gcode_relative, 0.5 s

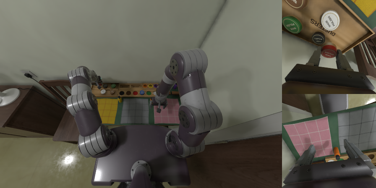R 326 -126 152, 0 0 -100, 0 100 0, 94. L 606 423 90, 35 15 -93, -38 92 0, 48. Base. Head 0 58. Camera 12 2 845, 53 0 -85, 0 -100 0

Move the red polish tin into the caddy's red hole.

T2 G91 G1 X-18.9 Y-100.3 Z0.8 A0.2 B0.2 C-10.1 S44.5
